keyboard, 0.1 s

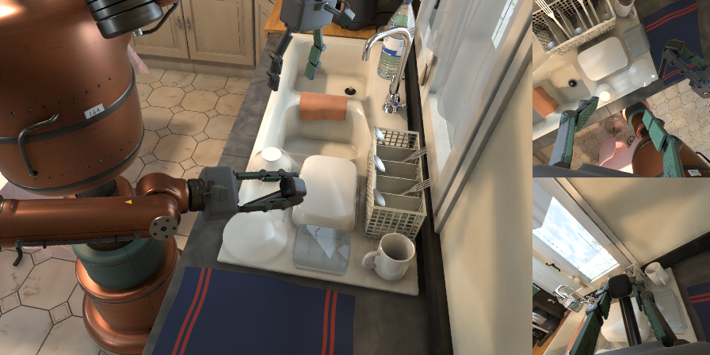R 47 627 560, 94 21 27, 15 44 -88, 39. L 57 497 775, -15 99 -3, -78 -14 -61, 95. Camera 882, 0 73 69, 100 0 0

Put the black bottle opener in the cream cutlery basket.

R> d5 r5 w20 i1 q3 l4 x9 L> d8 f7 s18 q1 j2 x15
